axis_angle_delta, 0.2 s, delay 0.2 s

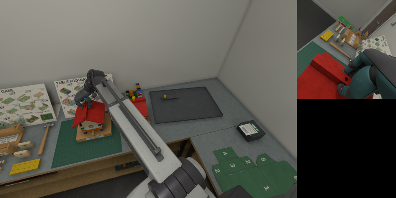R 679 117 276, -1 1 -100, 43 90 0, 15, tips 16 32 122, 24 62 123, 6 62 122, -8 29 64, -17 31 56. Base. Head -36 46. Camera 19 125 912, 56 -40 -72, -58 -81 0

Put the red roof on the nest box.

position: 3.6 0.4 -4.1; rotation: 0.11 -0.06 0.99 3.4; gripper: 0.0; thumb: 0.3 1.7 -0.6; index: -0.1 -0.8 -0.2; middle: 0.0 -0.7 -0.3; ring: 0.0 0.0 -0.1; little: 0.1 0.0 0.1
base: 0.0 0.0 0.0
head: 0.1 0.1
